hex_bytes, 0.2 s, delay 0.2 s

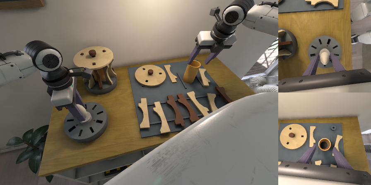R 289 376 514, -1 94 34, 100 0 2, 73. L -230 438 264, 0 100 0, 27 0 -96, 49. Base. Head -32 50. Camera 533, 0 77 64, 100 0 0

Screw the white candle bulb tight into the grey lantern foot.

8008008008008008006D3800800800800800800A9B800800800800800
